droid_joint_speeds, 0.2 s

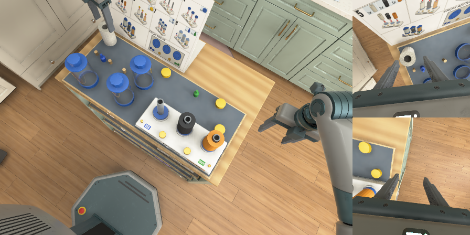R joints 84 47 -83 84 86 -92 32, 679 -359 133, 0 0 -100, 8 -100 0, 75. L joints 96 45 -103 73 97 -82 17, 710 395 133, 0 -1 -100, -18 -98 1, 75. Torso joints 796. Base. Camera 350 -139 785, 28 13 -95, 55 -83 5

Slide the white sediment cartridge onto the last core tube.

[0.00, 0.00, 0.00, 0.00, 0.00, 0.00, 0.00, 0.42, -0.02, 0.01, 0.02, -0.04, -0.01, 0.00, -0.05, 0.41, 0.000, 0.000, 0.000, 0.00]
